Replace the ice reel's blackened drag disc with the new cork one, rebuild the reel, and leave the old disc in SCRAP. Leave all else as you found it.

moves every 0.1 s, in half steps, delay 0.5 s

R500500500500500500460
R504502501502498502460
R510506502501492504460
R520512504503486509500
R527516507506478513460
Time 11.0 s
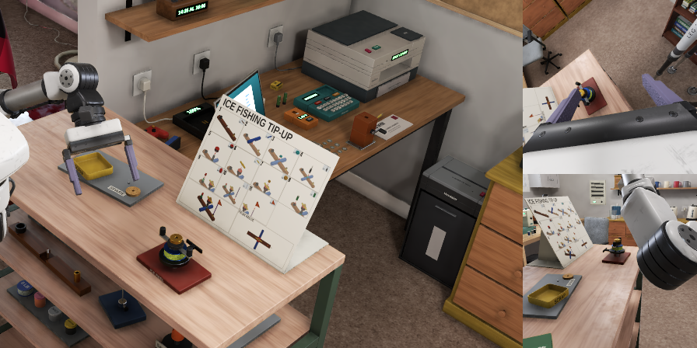C533 R454734579538572442411511456110e360743633

R533520506507474518460
R537522507509470520462
R539524509509468520500
R537522509509468520500
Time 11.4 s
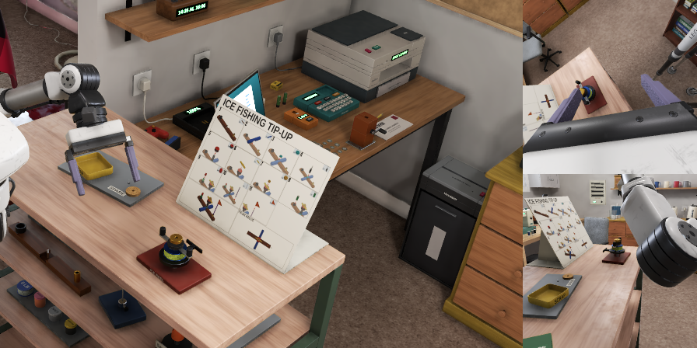C533 R455735579538573444412509453099e360742633

R537522509509468520500
R537522509509468520500
R535522508509468520500
R533522508509468518500
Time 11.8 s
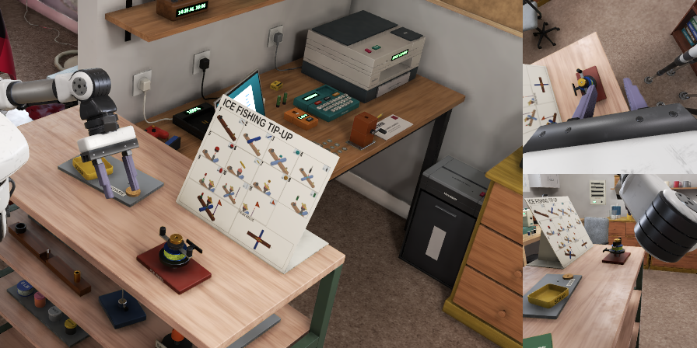C533 R462739580538581455422501437041e362732633

R533524508511470520500
R533524508511470520500e560454497
R535522506509468520500e568476504
R533524506509468520500e572488505
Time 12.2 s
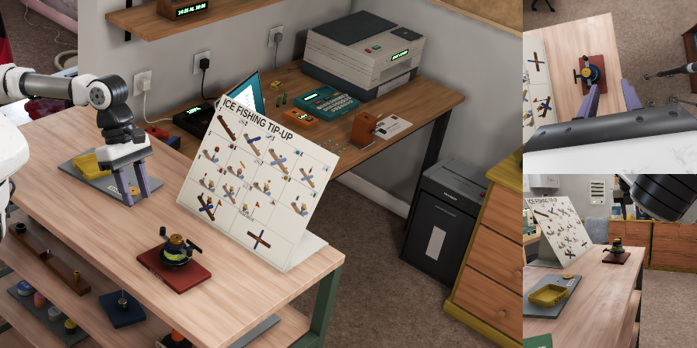C533 R470744582534588468438495421039e367717633

R533524508509468520500e573490503
R533526508509468520500e575496503
R533528506509468520500e577500502
R531530506509470520500e577506500
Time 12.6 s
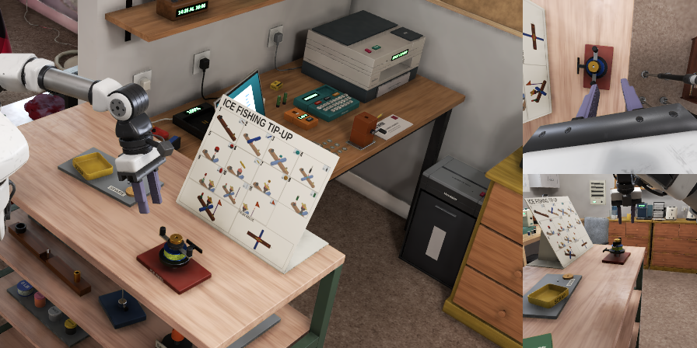C533 R477749584526595481458493409039e377704631

R530530505509472518500e573516501
R526532505509472518500e569524502
R518534503508478514500e553522501
R510532502504486509500
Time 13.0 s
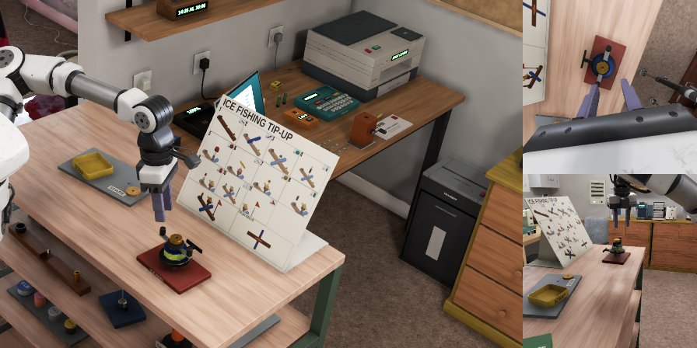C533 R484754585516598491481494402039e392703632

R504522501503492505500
hold
R500502500
hold
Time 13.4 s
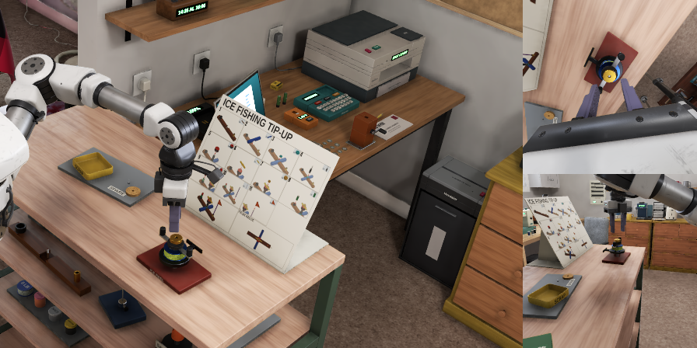C533 R489760586503600499502499400039e408705632

hold
R500500500498510500500
R500502500498526500500
R500504498500544500500
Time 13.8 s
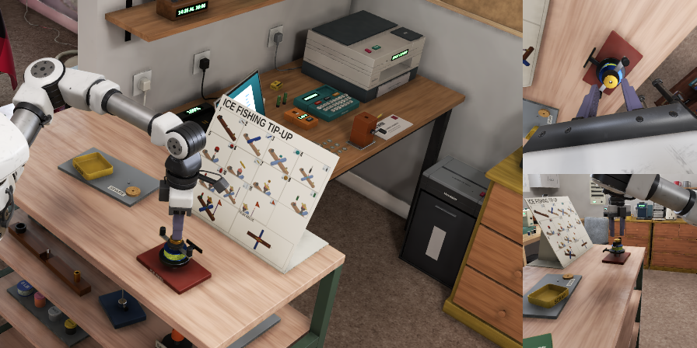C533 R490764587500600501507501400039e412707632

R500504498500558500500
R500504498500576500500
R500504500500596500500
R500504500500608500500
R500504498500612500500
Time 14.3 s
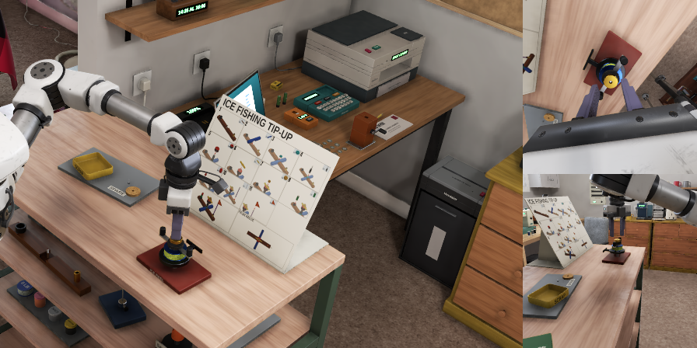C533 R490764587500600500495500400039e412708632

R500504500500612502500
R500502500500614502500
R500502500500614500500e502512502
R500504500500614500500e502506500
